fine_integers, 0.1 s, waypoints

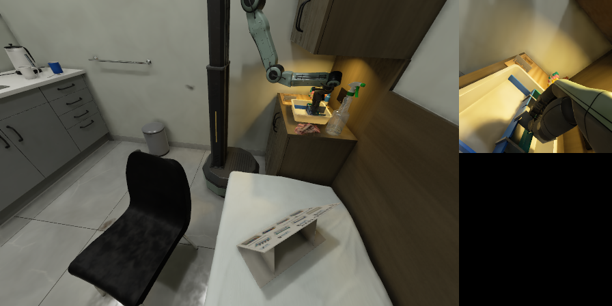R 593 -29 907, 11 9 -99, -3 100 9, 0, tips 19 46 148, 30 63 150, 7 63 149, -14 52 68. Base. Camera 164 -1278 1375, -11 78 -62, 99 17 3
59305,-2850,90708,-360,30318,1327,0,1879,4568,14797,2992,6348,14968,734,6325,14933,-1365,5209,6772,0,0,0

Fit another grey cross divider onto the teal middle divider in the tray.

59305,-2966,87820,85,30367,1021,0,2017,6280,14194,2789,5332,14563,772,5469,14519,-1364,5218,6774,-45,0,9
